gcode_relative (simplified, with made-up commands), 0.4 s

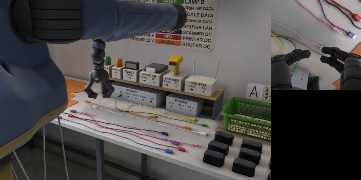R 686 31 73, 9 6 -99, -36 93 2, 29, tips 0 -27 158, 15 25 160, -15 25 160. Base. Camera -550 -763 662, 85 39 -35, 42 -91 0

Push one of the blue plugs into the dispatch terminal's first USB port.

G91 G1 X-45.8 Y28.0 Z0.3 A-0.2 B0.1 C16.5 S29.3
